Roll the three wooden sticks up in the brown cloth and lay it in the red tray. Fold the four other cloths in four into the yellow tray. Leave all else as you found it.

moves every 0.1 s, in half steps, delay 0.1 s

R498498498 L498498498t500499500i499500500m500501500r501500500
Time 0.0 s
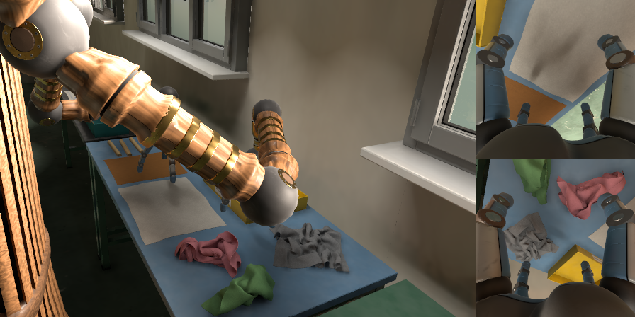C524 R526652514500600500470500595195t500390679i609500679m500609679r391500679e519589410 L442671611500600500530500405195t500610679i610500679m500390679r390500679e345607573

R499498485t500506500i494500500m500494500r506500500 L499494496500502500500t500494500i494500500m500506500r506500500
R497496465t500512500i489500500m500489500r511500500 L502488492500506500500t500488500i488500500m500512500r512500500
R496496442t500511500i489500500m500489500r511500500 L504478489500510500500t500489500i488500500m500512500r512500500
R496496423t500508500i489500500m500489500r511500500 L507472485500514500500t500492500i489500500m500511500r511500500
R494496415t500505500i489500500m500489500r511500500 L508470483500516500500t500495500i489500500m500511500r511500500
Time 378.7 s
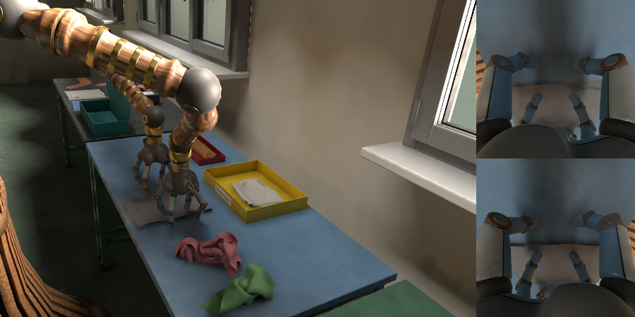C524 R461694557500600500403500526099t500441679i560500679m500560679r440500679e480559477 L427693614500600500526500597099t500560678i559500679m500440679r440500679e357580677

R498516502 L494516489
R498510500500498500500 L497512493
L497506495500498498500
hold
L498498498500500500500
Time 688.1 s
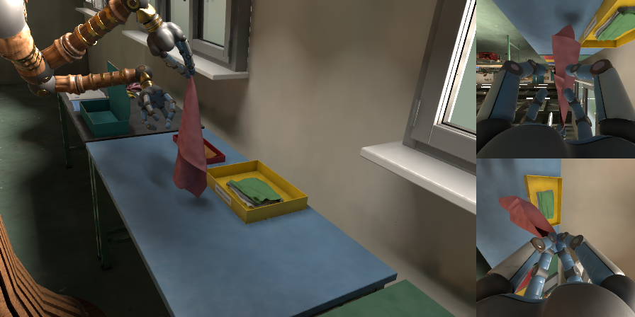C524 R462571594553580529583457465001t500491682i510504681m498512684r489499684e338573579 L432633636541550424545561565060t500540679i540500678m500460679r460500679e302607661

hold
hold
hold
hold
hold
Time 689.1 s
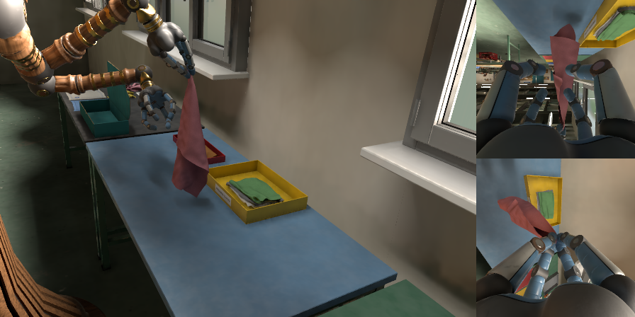C524 R462571594553580529583457465001t500491682i510504681m498512684r489499684e338573579 L432633636541550424545561565060t500540679i540500678m500460679r460500679e302607661

hold
hold
hold
hold
hold
hold
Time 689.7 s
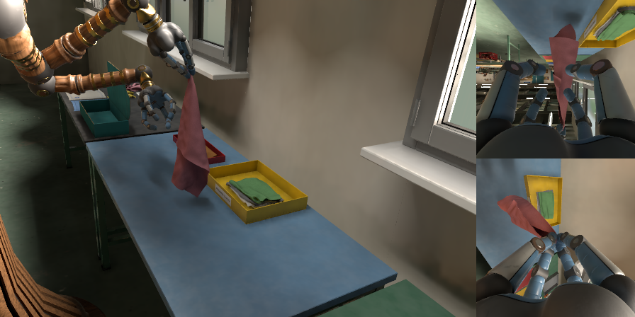C524 R462571594553580529583457465001t500491682i510504681m498512684r489499684e338573579 L432633636541550424545561565060t500540679i540500678m500460679r460500679e302607661

L506496491500504498500t500496500i496500500m500504500r505500500
L514494484498508498500t500490500i490500500m500510500r511500500
L523492478496512499500t500489500i489500500m500511500r512500500
L530488474494516499500t500499500i499500500m500502500r502500499
L531488470494516499500t500496499i494500498m500507498r507500497
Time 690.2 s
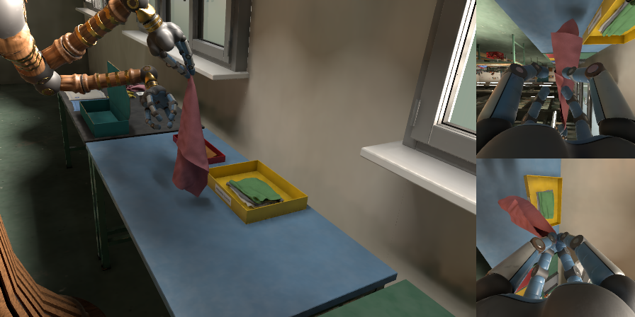C524 R462571594553580529583457465001t500491682i510504681m498512684r489499684e338573579 L436632633536548420550562560041t500530679i531500679m500469679r470500679e308606663

L531488472496516499500t500496500i496500500m500504500r503500500e555478518
L531488472497516497500t500497499i496500499m500504499r504500499e555476518
L531488472495514497500t500496498i494500497m500506497r507500497e557480512
L529488471494514499500t500501501i501500501m500499501r499500501
L529488469496516499500t500498500i498500500m500502500r501500500
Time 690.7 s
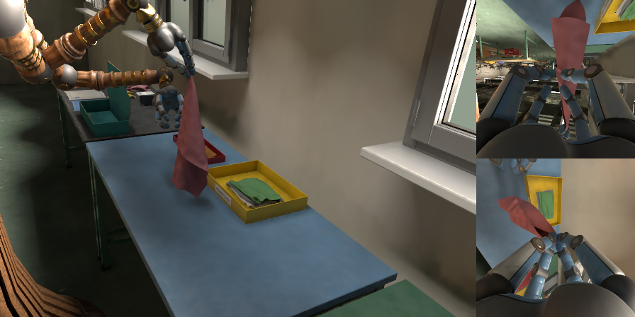C524 R462571594553580529583457465001t500491682i510504681m498512684r489499684e338573579 L444629626523543413560564548032t500527677i525500676m500475677r476500676e323601668

L533488472497516497500t500496499i495500498m500505498r504500498
L531488472495514497500t500499501i500500501m500500501r498500501
L526490473496512499500t500501500i500500501m500500501r500500501
L522492476496512499500t500498499i497500499m500503499r503500499
L518492483497508497500t500501501i502500501m500498501r498500501
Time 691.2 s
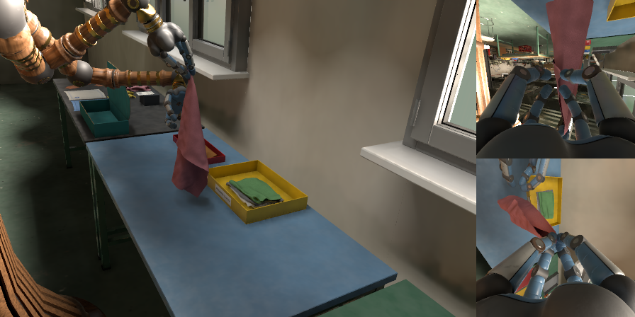C524 R462571594553580529583457465001t500491682i510504681m498512684r489499684e338573579 L452626619511539408567565535031t500526678i525500678m500475678r475500678e340596668

L511494486498506500500
hold
hold
hold
hold
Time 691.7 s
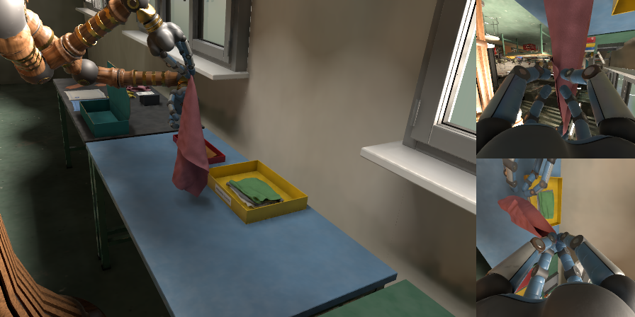C524 R462571594553580529583457465001t500491682i510504681m498512684r489499684e338573579 L454625617507537407569566532033t500527679i527500679m500474679r474500678e346594667

hold
L500498498
hold
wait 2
L498500491
L499504487e504496501
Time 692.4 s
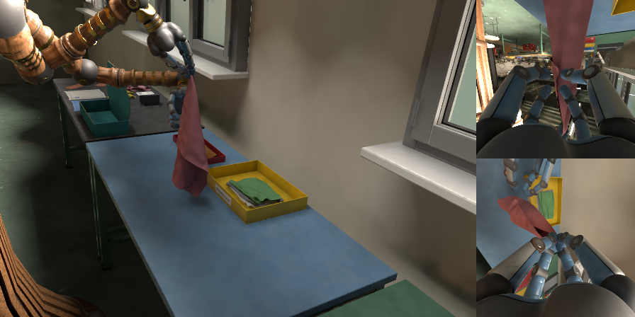C524 R462571594553580529583457465001t500491682i510504681m498512684r489499684e338573579 L454625617507537407568566532033t500527679i527500679m500474679r474500678e346594667

L500506482
L501506478
L501506476
L501506478
L499506477
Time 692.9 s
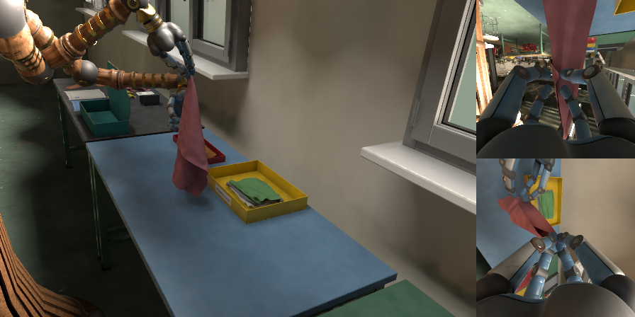C524 R462571594553580529583457465001t500491682i510504681m498512684r489499684e338573579 L455627612507537407568566532033t500527679i527500679m500474679r474500678e346595666

L499506475
L499508475
L501508476
L501506478
L501506478
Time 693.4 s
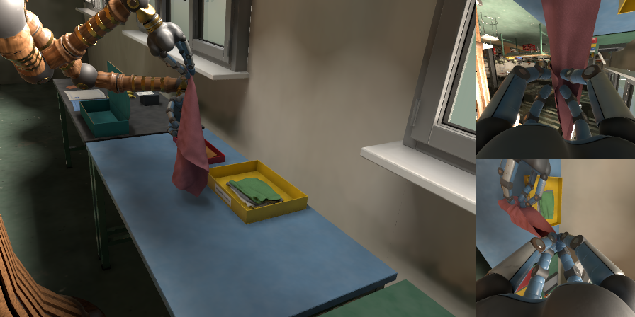C524 R462571594553580529583457465001t500491682i510504681m498512684r489499684e338573579 L455630606507537407568566532033t500527679i527500679m500474679r474500678e346597663

L501506478e504500499
L498504479
L499502485
L500502490
hold
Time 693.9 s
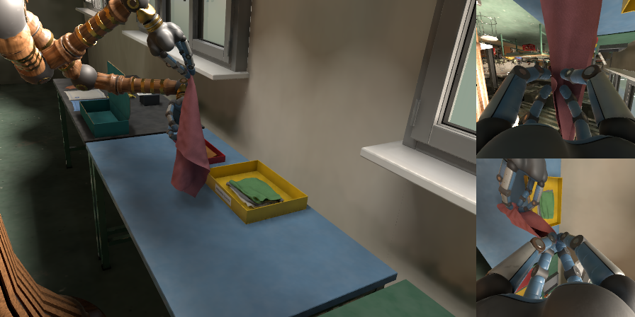C524 R462571594553580529583457465001t500491682i510504681m498512684r489499684e338573579 L455631602507537407568566532033t500527679i527500679m500474679r474500678e346599662

hold
hold
hold
hold
hold
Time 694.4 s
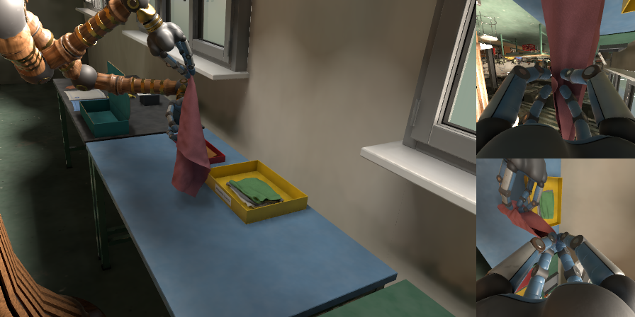C524 R462571594553580529583457465001t500491682i510504681m498512684r489499684e338573579 L456632602507537407568566532033t500527679i527500679m500474679r474500678e346599662

hold
hold
hold
hold
hold
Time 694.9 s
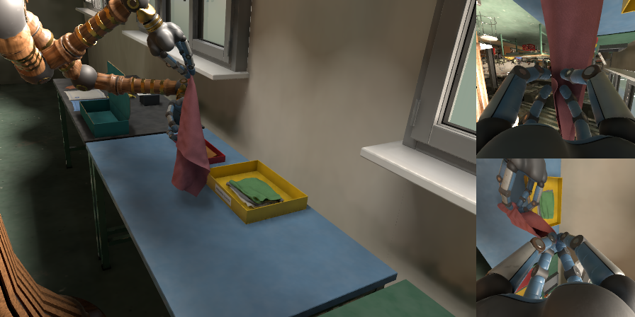C524 R462571594553580529583457465001t500491682i510504681m498512684r489499684e338573579 L456632602507537407568566532033t500527679i527500679m500474679r474500678e346599662

hold
hold
hold
hold
hold
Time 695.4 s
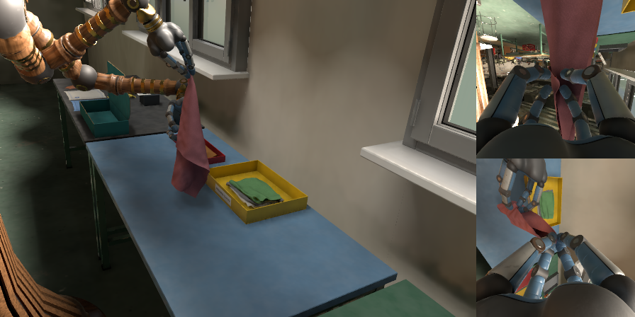C524 R462571594553580529583457465001t500491682i510504681m498512684r489499684e338573579 L456632602507537407568566532033t500527679i527500679m500474679r474500678e346599662

hold
hold
hold
hold
hold
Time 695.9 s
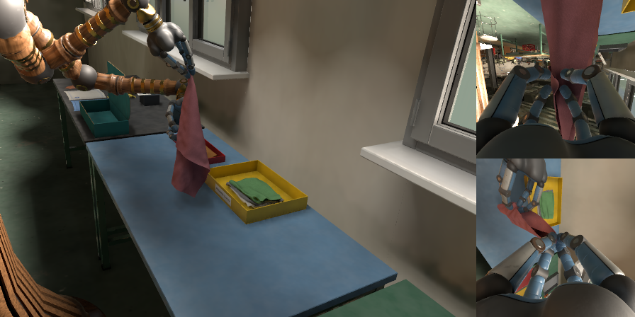C524 R462571594553580529583457465001t500491682i510504681m498512684r489499684e338573579 L456632602507537407568566532033t500527679i527500679m500474679r474500678e346599662

hold
hold
hold
hold
hold
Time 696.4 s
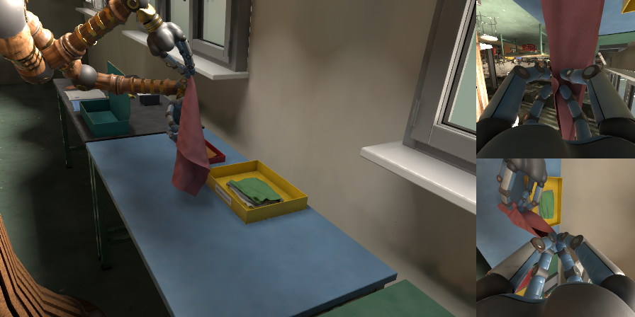C524 R462571594553580529583457465001t500491682i510504681m498512684r489499684e338573579 L456632602507537407568566532033t500527679i527500679m500474679r474500678e346599662

hold
hold
hold
hold
hold
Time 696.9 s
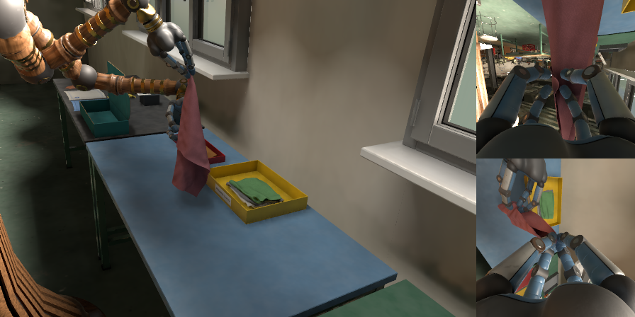C524 R462571594553580529583457465001t500491682i510504681m498512684r489499684e338573579 L456632602507537407568566532033t500527679i527500679m500474679r474500678e346599662

hold
hold
hold
hold
hold
hold
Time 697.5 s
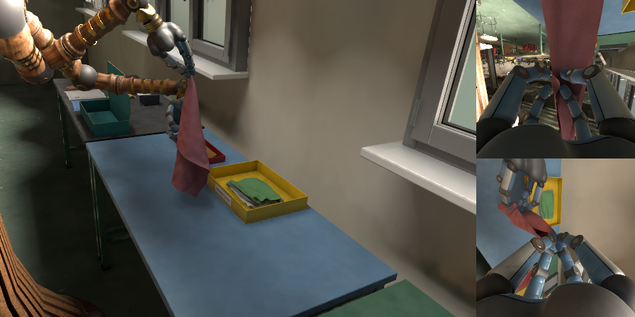C524 R462571594553580529583457465001t500491682i510504681m498512684r489499684e338573579 L456632602507537407568566532033t500527679i527500679m500474679r474500678e346599662

hold
hold
hold
hold
L495498497t500498499i499500500m500501500
L490500498t500494499i495500500m500505500r504500500
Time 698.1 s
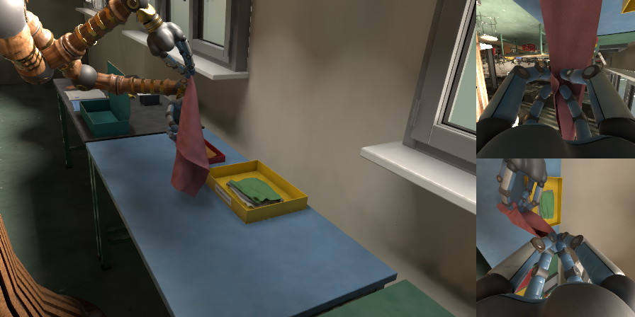C524 R462571594553580529583457465001t500491682i510504681m498512684r489499684e338573579 L455632602507537407568566532033t500527679i527500679m500474679r474500678e346599662

L490500498t500495500
L492500498t500496500i495500500m500505500r504500500
L493500496t500497500i495500500m500504500r504500500
L493500494t500499500i499500500m500502500r501500500
L493498492t500496498i495500497m500506497r505500497
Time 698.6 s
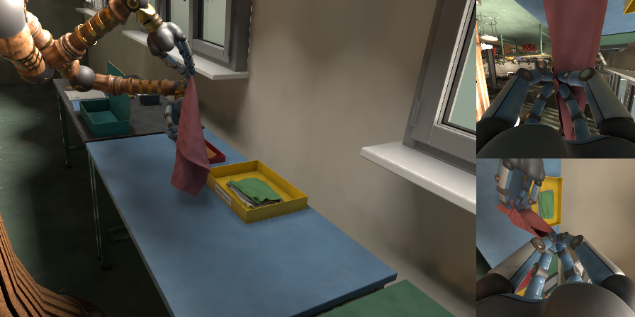C524 R462571594553580529583457465001t500491682i510504681m498512684r489499684e338573579 L453632602507537407568566532020t500520679i520500679m500480679r479500679e344600662

L494498491t500499500i499500500m500501500r502500500
L494500491t500499499i497500499m500503498r502500499
L494500491t500497499i494500498m500506498r505500498
L496500489t500494497i490500495m500510495r509500495
L496500489
